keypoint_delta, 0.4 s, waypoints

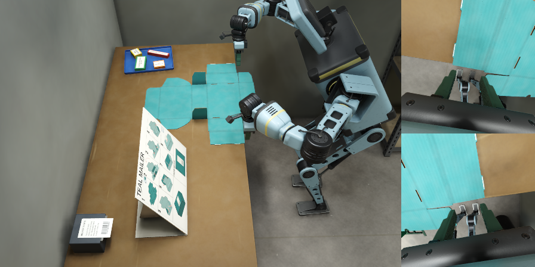R 150 1279 1692, 0 98 -19, -1 19 98, 50. L 156 1278 1182, -1 98 20, -2 -20 98, 49. Base. Camera 1323, -3 74 68, 100 4 0

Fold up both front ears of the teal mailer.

R529512462501517590502492494 L532513543503519408501492504 B500500500
